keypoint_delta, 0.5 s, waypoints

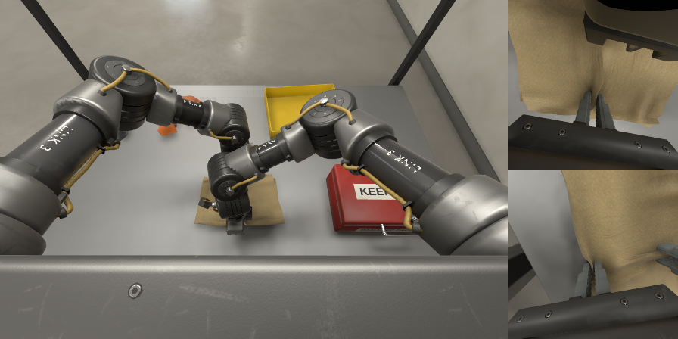R -51 716 211, 0 100 6, -1 -6 100, 8. L -50 716 334, 0 100 -7, -100 0 0, 11. Base. Head 0 61. Camera 732, 0 87 49, 100 0 0

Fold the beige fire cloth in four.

R501480502500499502500500493 L500484499504500500494500500 B500500500 E498500
